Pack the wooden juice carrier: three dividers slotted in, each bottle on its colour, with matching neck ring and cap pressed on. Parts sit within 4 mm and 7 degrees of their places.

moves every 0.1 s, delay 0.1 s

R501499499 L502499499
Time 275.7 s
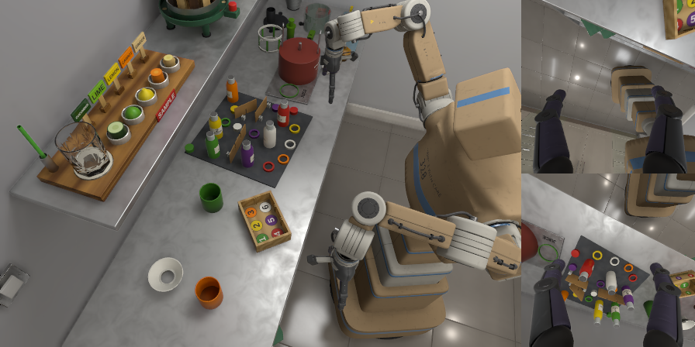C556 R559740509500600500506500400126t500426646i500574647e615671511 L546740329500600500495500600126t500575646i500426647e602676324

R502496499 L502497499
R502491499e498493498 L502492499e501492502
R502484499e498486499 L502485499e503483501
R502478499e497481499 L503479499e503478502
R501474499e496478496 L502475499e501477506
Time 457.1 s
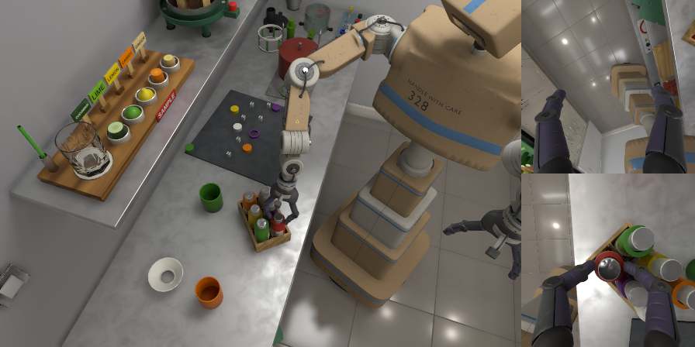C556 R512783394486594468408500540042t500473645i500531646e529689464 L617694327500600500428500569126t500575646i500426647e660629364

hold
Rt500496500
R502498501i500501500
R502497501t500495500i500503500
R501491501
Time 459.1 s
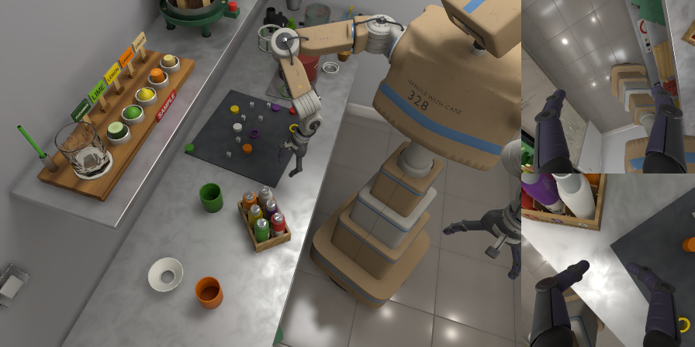C556 R521785451469594484456500590056t500464645i500536646e518689500 L617694327500600500428500569126t500575646i500426647e660629364

R509518549501517500500
R509517549501517500500
R509517547500517500500
R509517547500517500500
R508516545500517500500
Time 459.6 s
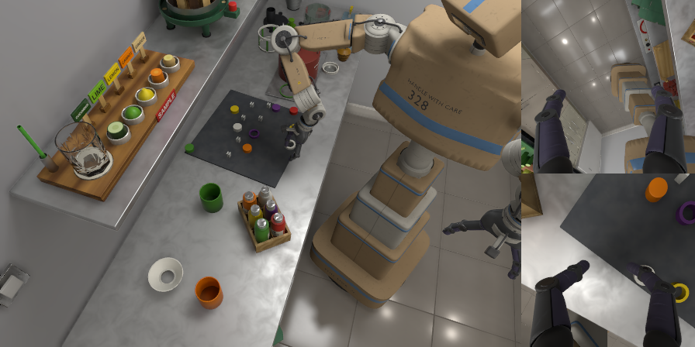C556 R525796478466594495487500599056t500464645i500536646e521696516 L617694327500600500428500569126t500575646i500426647e660629364

R508515542500515500500
R506511532500511500500
R504506519500507500500
R503502509
hold
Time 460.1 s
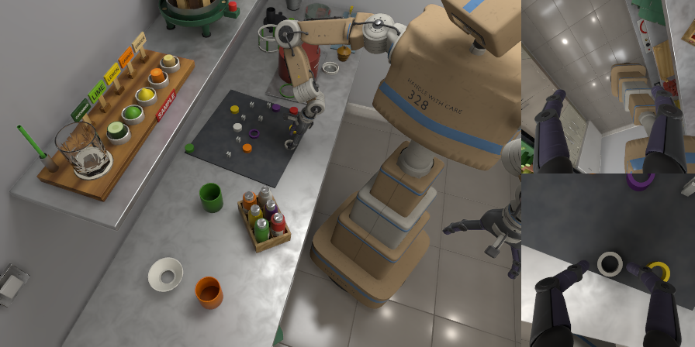C556 R528803497466594504511500599056t500464645i500536646e525698528 L617694327500600500428500569126t500575646i500426647e660630364

hold
hold
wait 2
R501499499
hold
hold
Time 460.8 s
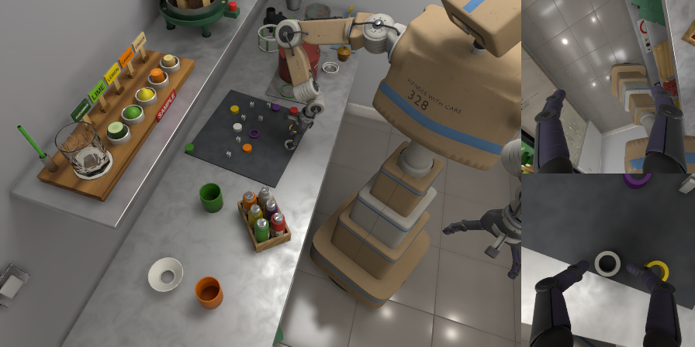C556 R528804497466594504511500599056t500464645i500536646e525698528 L617694327500600500428500569126t500575646i500426647e660630364

R501498500
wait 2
R501506500
R501513500
R502513500500500501500
R502510500
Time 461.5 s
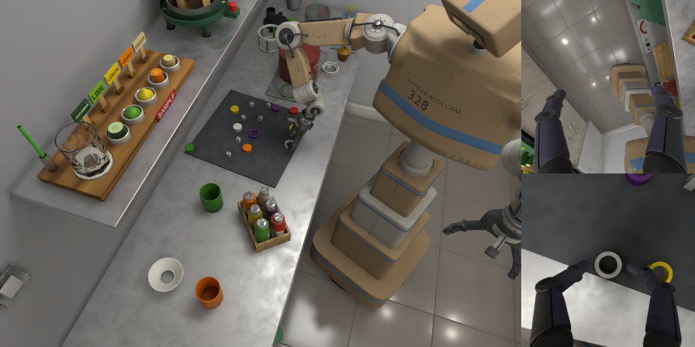C556 R528807497466594504512500599056t500464645i500536646e525699527 L617694327500600500428500569126t500575646i500426647e660630364

R502506501
hold
R501499500
R501499500
Rt500505500i500495500
hold
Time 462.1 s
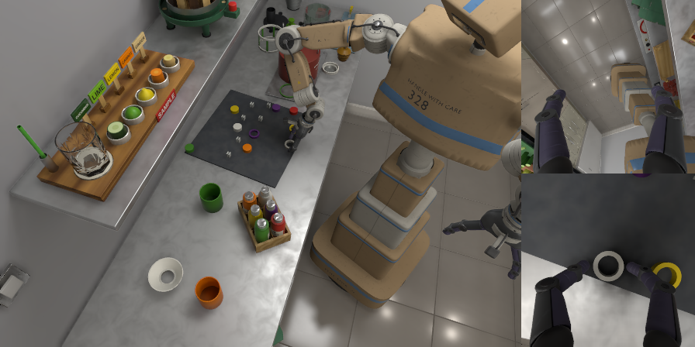C556 R528810497465594504512500599055t500464646i500536646e525702526 L617694327500600500428500569126t500575646i500426647e660630364

hold
Rt500504500i500495500
Rt500504500
Rt500504500i500495500
Rt500504500
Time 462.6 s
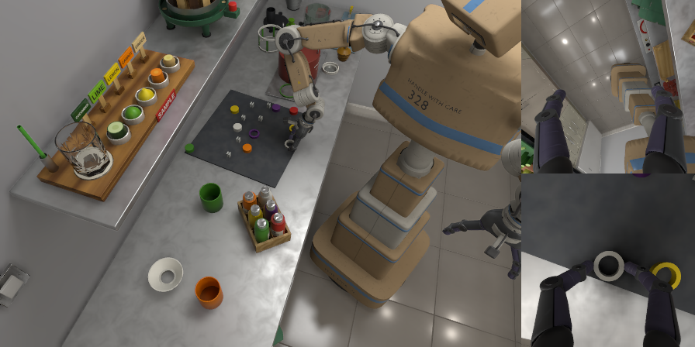C556 R528810497466594504512500599044t500471646i500532646e525702526 L617694327500600500428500569126t500575646i500426647e660630364

Ri500493499
R501499500t500513496i500478494
Rt500521492i500465487
R501496501t500524491i500464486
R501491501t500525491i500463486
R501485499
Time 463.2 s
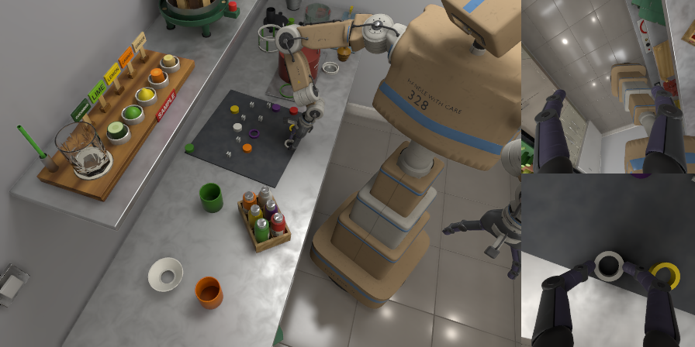C556 R528809497466594504512500599039t500473645i500529646e525701526 L617694327500600500428500569126t500575646i500426647e660630364

R501480497
R498478490500501500500
R493480477500502500500
R489481465501503500500
R486479459501504500500
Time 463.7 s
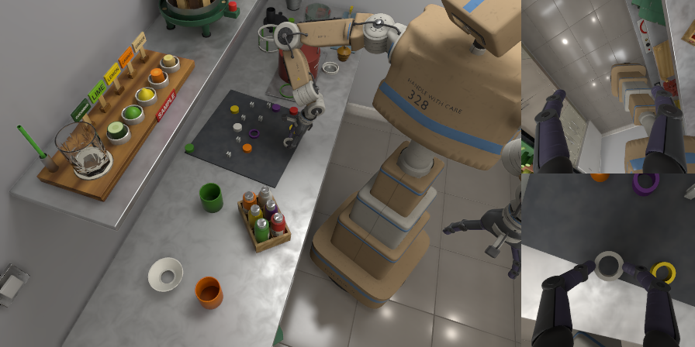C556 R525799488466594504514501599039t500473645i500529646e522698519 L617694327500600500428500569126t500575646i500426647e660630364

R485478456501505500500
R486478454501506500500e492489451
R487478456501506501500e494481449
R485476454500506501500e499475448
R485477454500506500500e502473453
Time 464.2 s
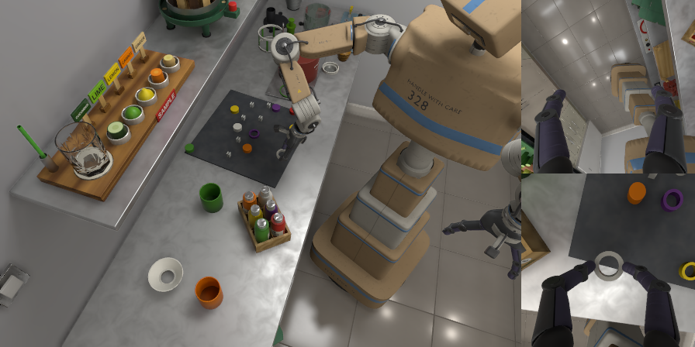C556 R516787464467594508524500597039t500473645i500529646e519690494 L617694327500600500428500569126t500575646i500426647e660630364

R486478455500506500500e506480458
R486478456500506500500e509481460
R485478455500506500500e512482459
R485478455500505501500e515487460
R486478456500504501500
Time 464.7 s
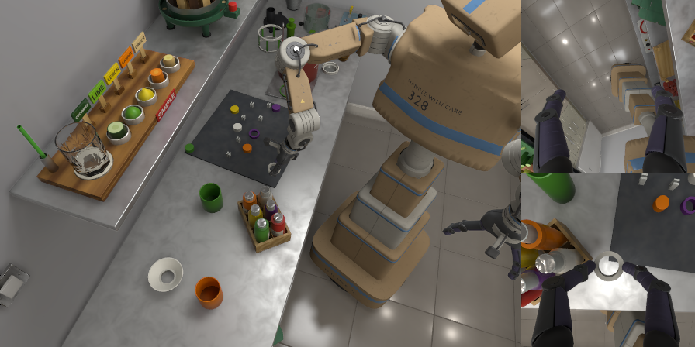C556 R507776439468594513535500594039t500473645i500529646e524679473 L617694327500600500428500569126t500575646i500426647e660630364

R487480458499504501500
R488483463499503500500
R491490473499502500500
R496500486
R499506495500500501500
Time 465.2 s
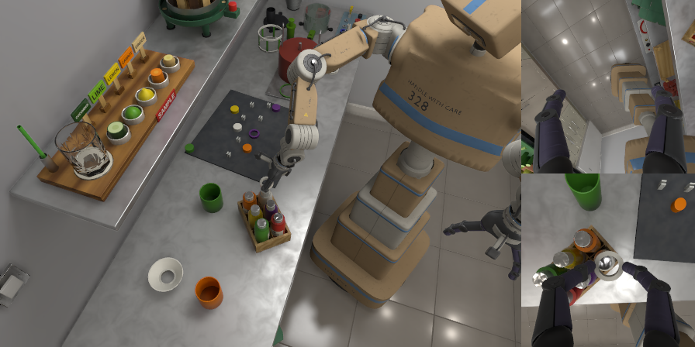C556 R502770422469594514540500592039t500473645i500529646e531678459 L617694326500600500428500569126t500575646i500426647e660629364

R499506500
R500504502
R501501502
hold
hold
